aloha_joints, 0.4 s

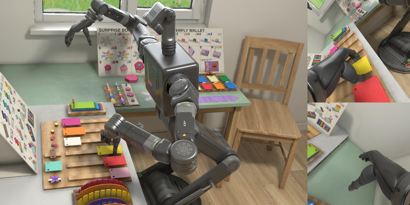R joints 100 99 -59 122 -88 84 -156, 367 -429 255, 0 0 -100, 100 0 0, 96, tips 15 -12 123, 21 106 124, 4 106 125, -13 107 122, -28 104 102. L joints 59 68 -62 128 99 -62 -45, 325 172 18, 0 -1 -100, 9 100 -1, 52, tips 15 -13 125, 24 -80 125, 7 -80 125, -10 -40 61, -21 -40 55. Torso joints 192. Base. Camera 711 1493 1060, -33 -80 -50, -94 33 10
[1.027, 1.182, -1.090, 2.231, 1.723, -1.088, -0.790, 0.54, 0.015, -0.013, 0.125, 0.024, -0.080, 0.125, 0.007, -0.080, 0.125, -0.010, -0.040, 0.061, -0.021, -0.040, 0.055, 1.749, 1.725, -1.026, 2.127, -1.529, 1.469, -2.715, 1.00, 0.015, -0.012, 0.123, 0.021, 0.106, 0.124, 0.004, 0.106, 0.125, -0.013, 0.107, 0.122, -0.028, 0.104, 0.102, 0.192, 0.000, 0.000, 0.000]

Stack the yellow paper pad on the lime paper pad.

[1.044, 1.182, -1.078, 2.240, 1.737, -1.105, -0.773, 0.39, 0.017, -0.042, 0.118, 0.022, -0.065, 0.123, 0.006, -0.066, 0.122, -0.010, -0.041, 0.057, -0.021, -0.041, 0.052, 1.749, 1.725, -1.026, 2.127, -1.529, 1.469, -2.715, 1.00, 0.015, -0.012, 0.123, 0.021, 0.106, 0.124, 0.004, 0.106, 0.125, -0.013, 0.107, 0.122, -0.028, 0.104, 0.102, 0.192, 0.000, 0.000, 0.000]
